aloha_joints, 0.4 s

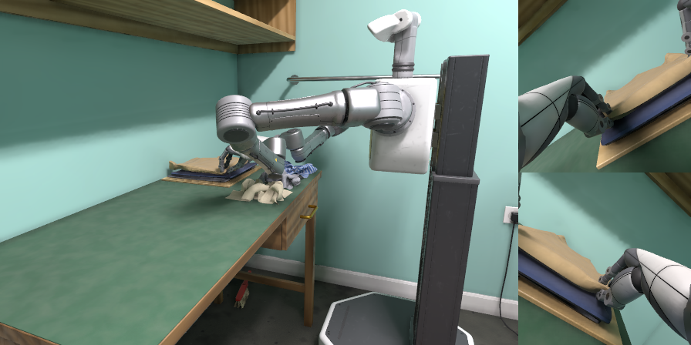R joints 53 54 -79 118 -17 -71 100, 674 -143 859, 62 4 -78, 78 5 62, 3, tips 17 38 134, 26 57 137, 2 57 136, -12 53 132. L joints 79 45 -108 120 -7 -88 123, 659 74 859, 62 -1 -78, -78 0 -62, 3, tips 16 -38 134, 26 -57 137, 5 -56 137, -11 -53 132. Torso joints 608. Base. Camera 10 1204 1171, 40 -88 -25, -91 -41 -1
[1.380, 0.788, -1.890, 2.088, -0.124, -1.529, 2.145, 0.03, 0.016, -0.038, 0.134, 0.026, -0.057, 0.137, 0.005, -0.056, 0.137, -0.011, -0.053, 0.132, 0.932, 0.946, -1.384, 2.068, -0.293, -1.240, 1.750, 0.03, 0.017, 0.038, 0.134, 0.026, 0.057, 0.137, 0.002, 0.057, 0.136, -0.012, 0.053, 0.132, 0.608, 0.000, 0.000, 0.000]

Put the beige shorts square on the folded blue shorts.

[1.380, 0.792, -1.889, 2.097, -0.116, -1.529, 2.141, 0.00, 0.022, -0.081, 0.111, 0.018, -0.027, 0.121, 0.005, -0.039, 0.128, -0.011, -0.052, 0.131, 0.931, 0.945, -1.386, 2.074, -0.284, -1.247, 1.745, 0.00, 0.023, 0.082, 0.111, 0.018, 0.028, 0.122, 0.006, 0.041, 0.127, -0.011, 0.052, 0.131, 0.607, 0.000, 0.000, 0.000]
